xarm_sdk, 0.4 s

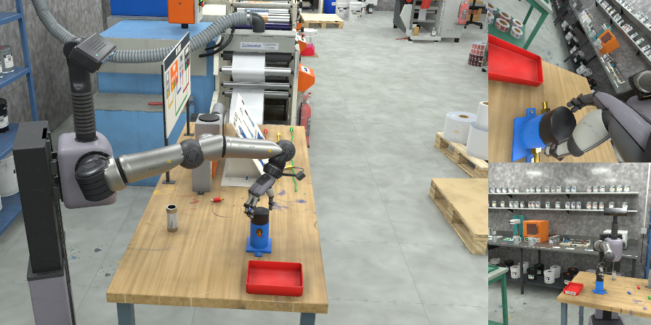R 555 -216 132, 0 0 -100, -93 -36 0, 68, tips 13 0 104, 20 81 106, 5 80 105, -9 34 55. Base. Camera 82 -1622 945, 26 88 -40, 96 -27 2
arm.set_servo_cartesian([554.9, -215.6, 131.6, -179.9, 0.1, -68.6])
arm.set_gripper_position(717)
arm.move_thumb(12.9, 0.0, 104.3)
arm.move_index(19.6, 80.9, 105.6)
arm.move_middle(5.3, 80.2, 105.2)
arm.move_ring(-8.6, 33.7, 55.2)
base.move(0.0, 0.0, 0.0)

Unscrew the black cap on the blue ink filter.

arm.set_servo_cartesian([554.8, -214.5, 114.7, -179.9, 0.1, -68.6])
arm.set_gripper_position(548)
arm.move_thumb(12.9, 9.1, 104.3)
arm.move_index(19.5, 73.6, 105.2)
arm.move_middle(5.3, 71.9, 105.2)
arm.move_ring(-8.7, 33.6, 54.7)
base.move(0.0, 0.1, 0.0)
